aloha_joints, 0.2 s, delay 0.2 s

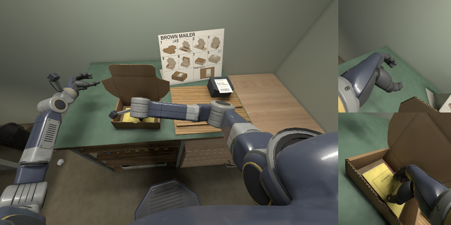R joints 11 57 -81 90 18 -83 69, 513 40 873, 7 1 -100, 99 9 7, 57, tips 15 11 124, 21 83 125, 4 83 125, -12 84 121, -28 86 109. L joints 50 48 -60 74 59 -27 59, 705 236 987, 54 -77 -34, -82 -57 0, 58, tips 15 -10 124, 24 -83 125, 6 -83 125, -10 -40 66, -22 -39 60. Torso joints 568. Base. Head -14 54. Camera 105 -17 1419, 56 -15 -81, -25 -97 0
[0.869, 0.833, -1.044, 1.291, 1.029, -0.468, 1.029, 0.60, 0.015, -0.010, 0.124, 0.024, -0.083, 0.125, 0.006, -0.083, 0.125, -0.010, -0.040, 0.066, -0.022, -0.039, 0.060, 0.190, 0.991, -1.411, 1.576, 0.317, -1.444, 1.208, 0.59, 0.015, 0.011, 0.124, 0.021, 0.083, 0.125, 0.004, 0.083, 0.125, -0.012, 0.084, 0.121, -0.028, 0.086, 0.109, 0.568, 0.000, 0.000, 0.000, -0.251, 0.950]

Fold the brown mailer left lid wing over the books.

[0.865, 0.837, -1.044, 1.281, 1.036, -0.466, 1.023, 0.60, 0.014, -0.011, 0.124, 0.023, -0.082, 0.126, 0.006, -0.083, 0.125, -0.010, -0.040, 0.066, -0.021, -0.039, 0.060, 0.193, 0.954, -1.433, 1.539, 0.282, -1.395, 1.215, 0.60, 0.015, 0.011, 0.124, 0.021, 0.083, 0.125, 0.004, 0.083, 0.125, -0.013, 0.084, 0.121, -0.027, 0.085, 0.110, 0.567, 0.000, 0.000, 0.000, -0.248, 0.949]
